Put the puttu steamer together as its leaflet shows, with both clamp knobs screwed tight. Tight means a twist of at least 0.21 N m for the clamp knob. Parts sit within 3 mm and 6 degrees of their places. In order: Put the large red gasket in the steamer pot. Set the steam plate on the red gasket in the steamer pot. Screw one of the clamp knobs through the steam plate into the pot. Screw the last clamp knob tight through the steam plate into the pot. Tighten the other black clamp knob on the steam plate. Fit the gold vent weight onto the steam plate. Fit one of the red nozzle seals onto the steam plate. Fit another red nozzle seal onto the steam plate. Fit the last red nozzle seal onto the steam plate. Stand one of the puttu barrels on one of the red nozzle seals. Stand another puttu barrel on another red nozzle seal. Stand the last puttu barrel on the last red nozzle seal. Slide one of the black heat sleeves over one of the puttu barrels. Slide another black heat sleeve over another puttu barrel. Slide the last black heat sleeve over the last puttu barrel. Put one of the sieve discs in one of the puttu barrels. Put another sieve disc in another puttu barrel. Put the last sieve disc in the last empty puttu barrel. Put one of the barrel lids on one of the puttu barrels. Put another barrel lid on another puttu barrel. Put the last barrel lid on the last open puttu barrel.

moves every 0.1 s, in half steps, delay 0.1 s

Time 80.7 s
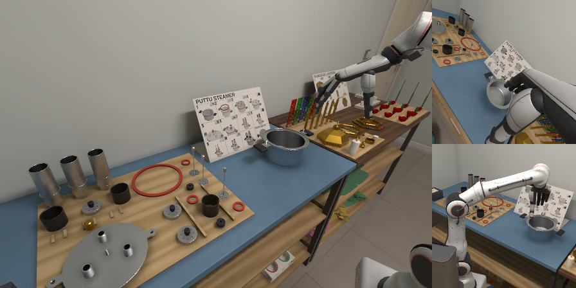C530 R614571433500600500416500554136t521485675i530648677m506649678r482650673l460647646e638540321

hold
Ri499500500m500498500
Ri497500500m500473498r500485502l500497502
Ri494500500m501437479r501441491l502469509
Ri493500499m502422446r502416458l509424494
Rm503444439r503429424l511413454
Rm502477456r501467433l506445432
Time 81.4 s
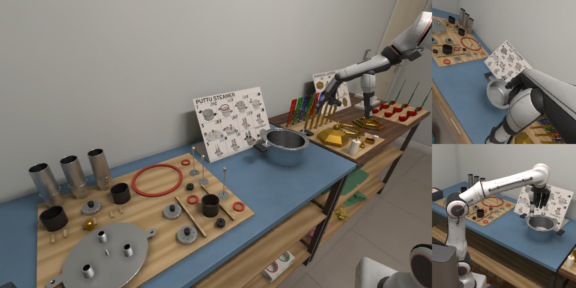C530 R614571433500600500416500554104t521484675i523646677m507573641r484574647l466589650e638540321

Rm501495483r501494465l502484452
Rm500498491r501500492l499503479
Ri499501500m500500493r501500498l501501494
R482500496t500506501i499496500m500500495l501501495
R456502491500502500500t500511501i500490500
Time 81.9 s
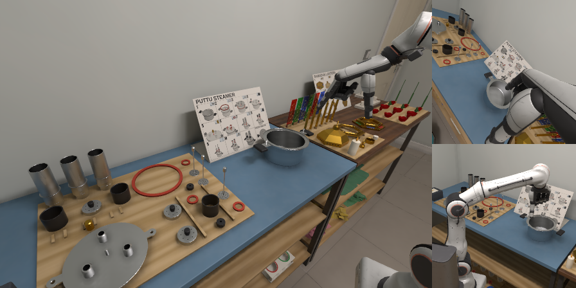C530 R614571433500600500416500554097t521484675i521644678m509562606r486557595l469555586e638539321

R432506483500504500500t500513501i500488500
R416514479500506500500t500513500i500489500
R408518477502506500500t500513500i500488500
R402520477502506502500t500513500i500488500
R402520477502508502500t500513500i500489500
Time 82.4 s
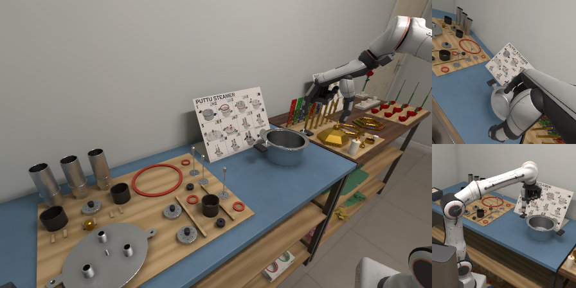C530 R593575428501600499419502558067t522505676i521624678m509562606r486557594l470555585e638539316

R402522477502508502500t500512500i500488495
R402520477502508502500t500510499i500488489
R402518477502508504500t500509494i501488482
R402520477502510504500t500510486i502489484
R402522477502510504500t501509484i502490490
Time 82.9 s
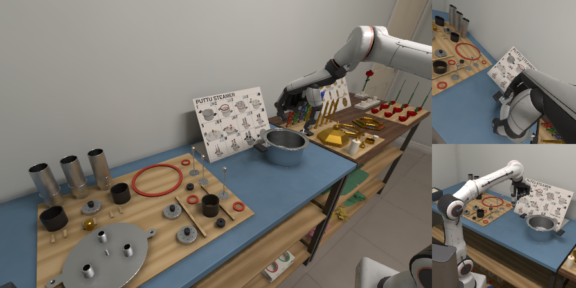C530 R566581422501600499423502564038t522523673i522603663m509562606r486557594l470555585e639540315

R402522477500510502500t500503491i502490496
R404520479500510502500t501505491
R402520479502510504500t502510494i501495500
R402522477502510504500t502511495
R402522477500510502500t501508498
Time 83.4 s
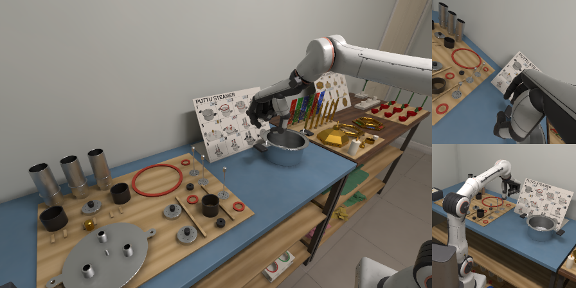C530 R539587416501600499430501572020t524536656i525592657m509562605r486557594l470555585e635540321

R402520479500510502500
R402520479502510502500t500501499i500495498m500500499r500501498l500500499
R404520477502510504500t500499500i500499500m500501500r500501500l501500500
R404522477500510504500i500498499m500501500
R404522479500510502500t501505498i501495498m500500498r500500498l501500498
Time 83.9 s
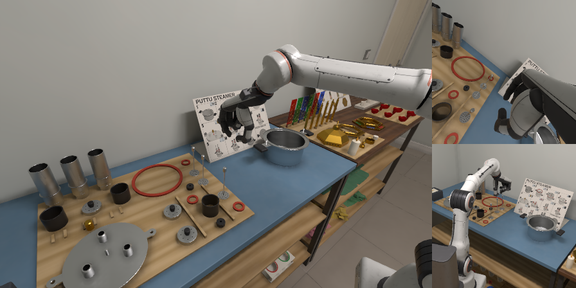C530 R512593410501600499438501578014t524541654i525589656m509562605r486557594l470556585e623541329

R404522479500510502500t500502500i499501500m500500501r500499500l500499500
R406522479502510502500i499502501l500500501
R406526479502510502500r500500501l500500501
R406528479500510502500
R410534479500508502500
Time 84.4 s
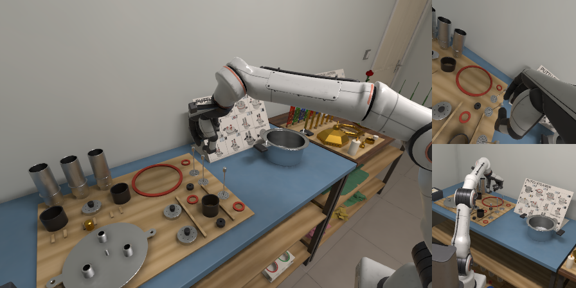C530 R485601404501600499446501584012t524543654i525590657m509562606r486557594l470555585e602549335

R410538481500508502500
R412546481500508502500
R418552483502508502500
R428560483502506502500
R438568485500506502500
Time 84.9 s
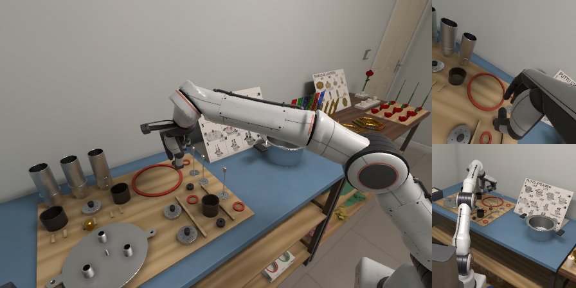C530 R461613399501600500453501588013t524542654i525590657m509562606r486557594l470555585e579565339

R452572491
R470572494500504502500
R488558500
R496546500500502504500
R502530500
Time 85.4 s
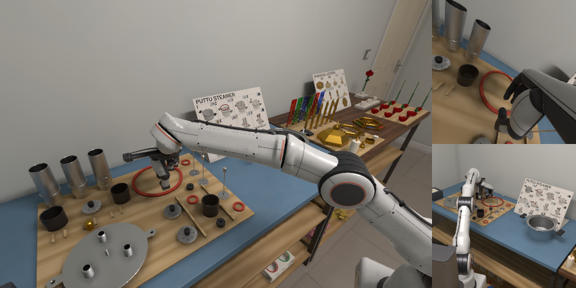C530 R451632397501600500457501590013t524542654i525590657m509562606r486557594l470555585e568577339

hold
hold
R502496502500500500500
hold
hold
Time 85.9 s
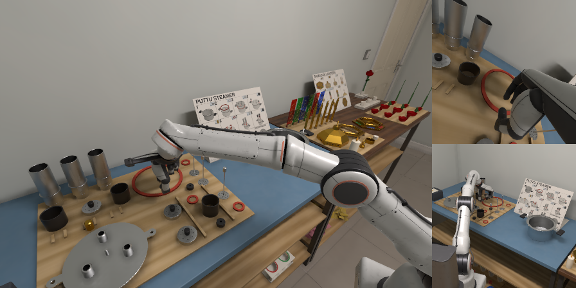C530 R451635397500600499457501590013t524542654i525590657m509562606r486557594l470555585e569576339

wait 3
R504496500
R506496500
hold
hold
R502500500
R504518498
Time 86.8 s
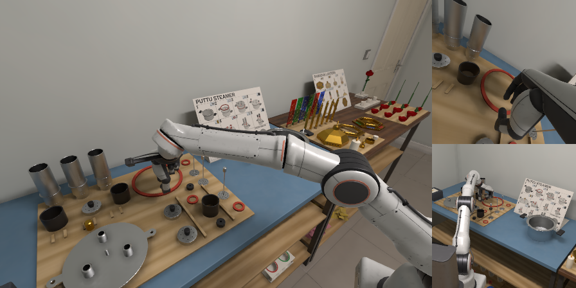C530 R451635397500600499457501590013t524542654i525590657m509562606r486557594l470555585e569575339

R506536496
R504542496
R502536498
R502530500
R502522500
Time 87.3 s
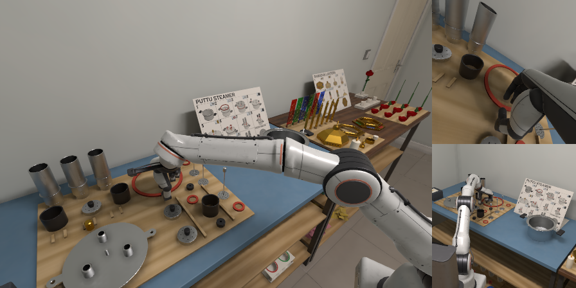C530 R451643396500600499457501590013t524542654i525590657m509562606r486557594l470555585e570574339

R502510502
hold
hold
R504504498
Ri499502501
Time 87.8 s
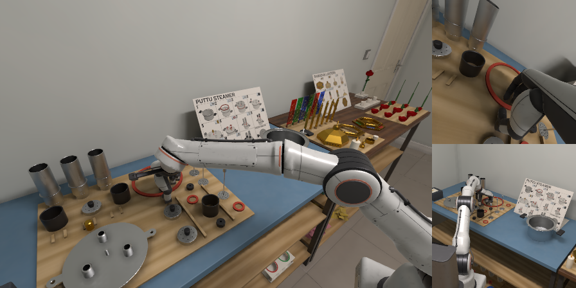C530 R451646397500600500457500590012t524542654i525589656m509562606r486557594l470555585e570575339

hold
Rt500504500i500499501
Rt500506500i500496501
hold
Ri500496500
Rt500502500i500495500
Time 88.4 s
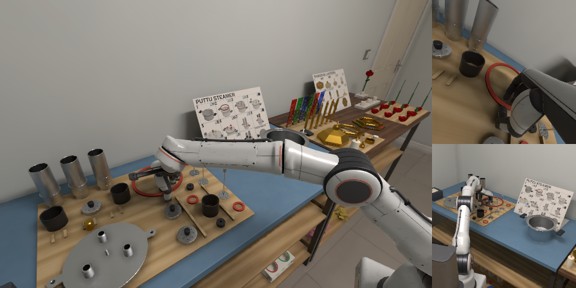C530 R451646397499600500457500590007t524547654i525589656m509562606r486557594l470555585e570574339

hold
Rt500502500i500495500
Rt500503500i500495500
hold
Rt500503500i500495500
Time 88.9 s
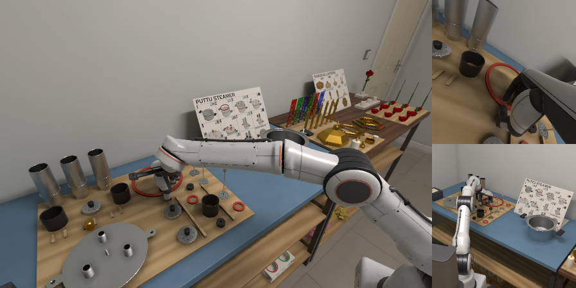C530 R451646397500600500457500590002t524550655i525585656m509562605r486557594l470555585e570574339

Rt500498500
Ri500496501
Ri501496501
Ri501495500m499500500
Ri501495500
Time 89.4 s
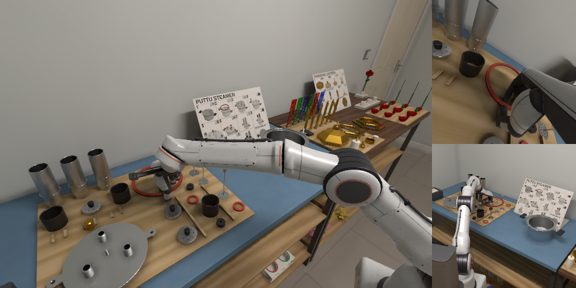C530 R451646397499600500457500590001t524549655i526581657m509562605r486557594l470555585e570574339

Ri500498500
Rt501506498i501496498m500500499r500500499l500500499
Rt502514494i503489493m500500496r500500496l501501497
Rt503520490i504482489m500500495l501501496
Rt502517492i502484491m500500495r500500496l501501496
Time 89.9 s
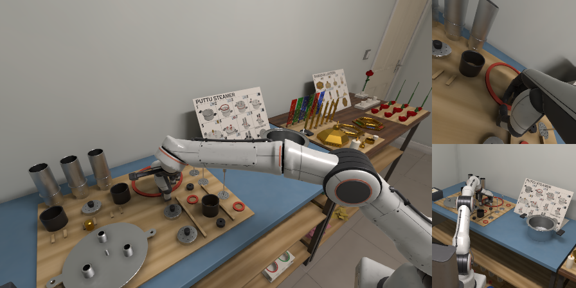C530 R452646397500600500457500590000t524552654i528578656m508562604r486557592l470556583e570574339

R502502498t503518491i503483490m501500495r500500496l501501496
R504500500t504519491i504482490m501500496r500500496
R504498500i504482489m501500496r500501496l500501497
Rt504520490i504481489m500500496r500501496l500501497
R502498500
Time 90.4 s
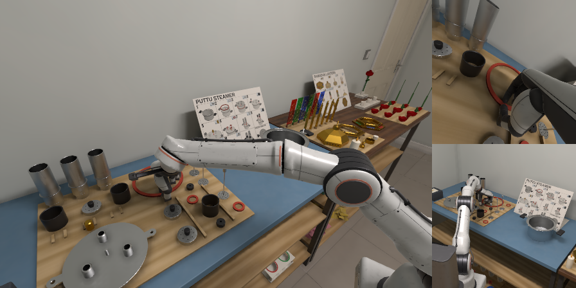C530 R451646396500600499457500590000t523552654i526578656m509562596r486557586l470557578e570574339

Rt504521489i504480488m500500496r499501497l500501497
hold
Ri504480487m500501497r499501497l500501497
hold
R502494500m500502498r500502498
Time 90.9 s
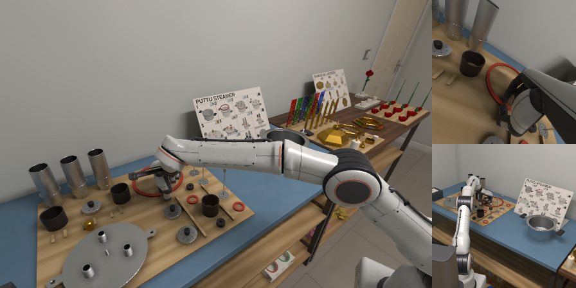C530 R451646396500600499457501590000t524552655i527578657m509562591r486558581l469559574e570575339

R504488500
R504480500
R502472502
R502464502
R504458500
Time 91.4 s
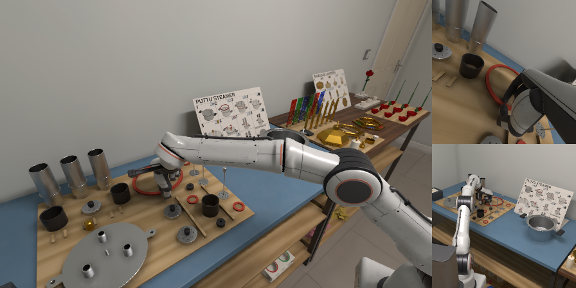C530 R451642396500600499457500590000t523552654i526578657m509564589r486560579l469559572e570574339

R502450500
R502448500
R502452500
R504456500
R504470500
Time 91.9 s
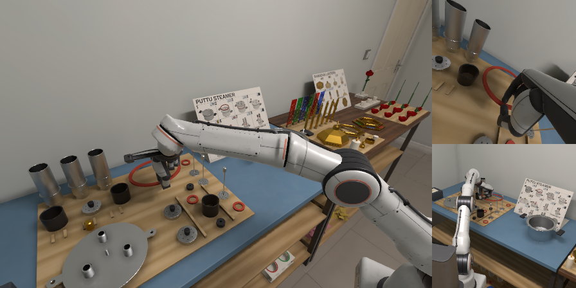C530 R451630396500600499457501590000t522552654i526578657m509564589r486560579l469559572e570575339

hold
hold
hold
R506466502
R514436504
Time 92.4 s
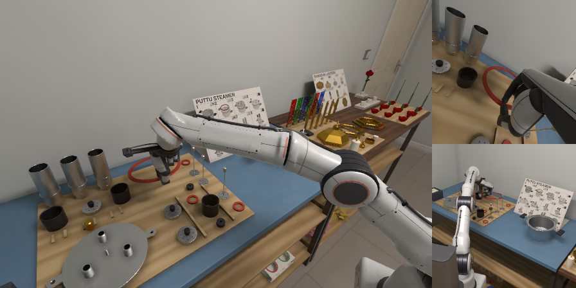C530 R452627396500600499457501590000t522552654i526578657m509564589r486560579l469559572e569575339

R530416510
R544414515
R562414523
R574424527
R582434529
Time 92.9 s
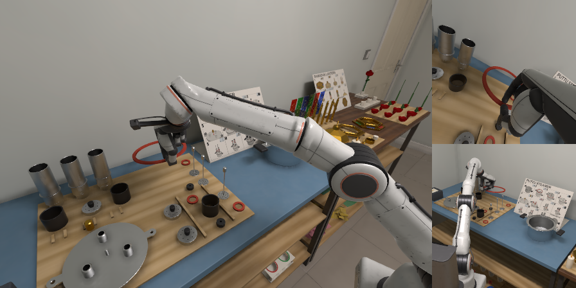C530 R460607400500600500457500590000t522552654i526578657m509564589r486560579l469559572e574570340

R588442529
R592450531
R594454533t506520490i505479485r500502500
R596458535
R596462533
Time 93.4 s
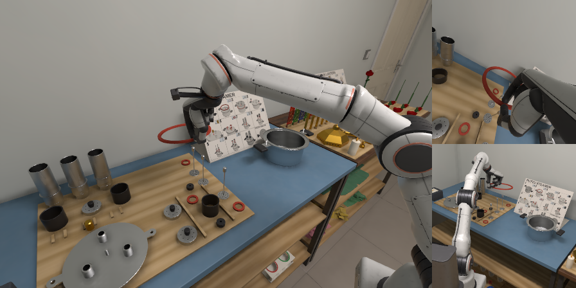C530 R484591408499600499457500590000t522552654i526578657m509564589r486560579l469559572e595553338

R596466533
R598466535
R598466535
R596466533
R596466533
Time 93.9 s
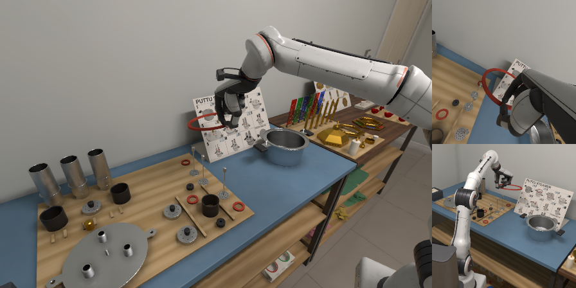C530 R510582418499600499457500590000t524552654i526578657m509564589r486561580l469559572e613544335

R598466535
R596466535
R596466533
R596466533
R596468533
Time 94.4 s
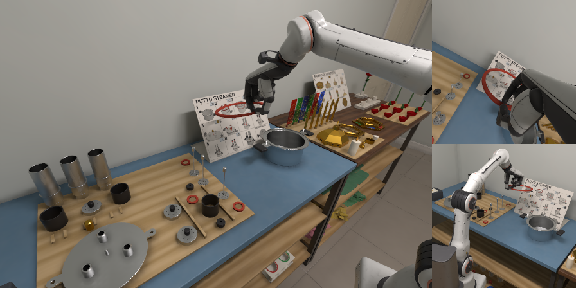C530 R536574427499600499457501590000t524552654i526578657m509564589r486561580l469559572e626541330

R596468533
R598470535
R596472535
R598478535
R598488535
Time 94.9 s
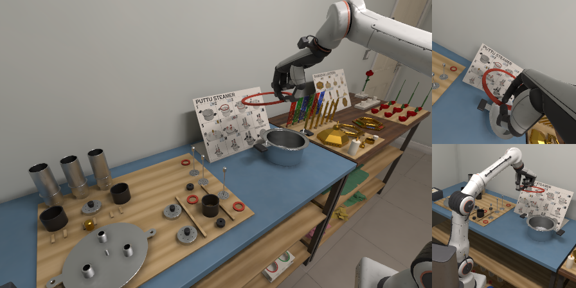C530 R563565437499600499457501590000t524552654i526578657m509564589r486561580l469559572e632540327

R598498535
R594518533
R584542529
R562570521502500498500
R536590512
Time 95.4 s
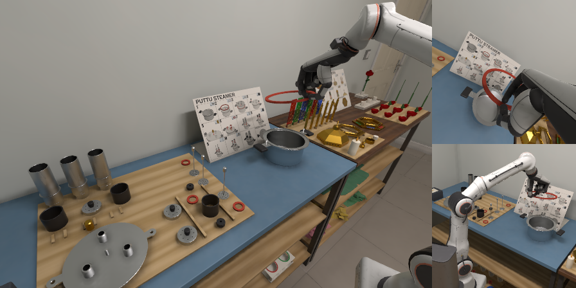C530 R589569446499600499457501590000t524552654i526578657m509564589r486561580l469559572e635540326

R516600504
R504600500t504519490
R500590498
R498578498
R498562498
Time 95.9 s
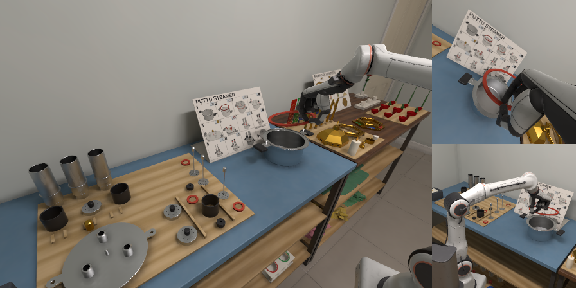C530 R594594448500600499456501590000t524552654i526578657m509564589r486561580l469559572e637539321

R498548498
R500524498
hold
R500498498
hold
